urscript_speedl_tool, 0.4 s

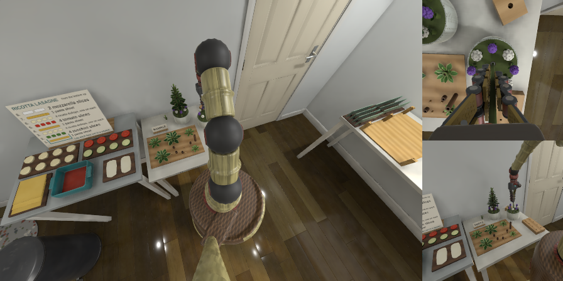R -50 755 762, 0 100 -1, 91 0 41, 6. Base. Camera 959, 0 86 51, 100 0 0

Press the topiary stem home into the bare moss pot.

speedl(in_tool([0.007, 0.001, -0.040, 0.00, 0.00, 0.00]), a=5)
rq_move(255)
set_base([0.000, 0.000, 0.000])
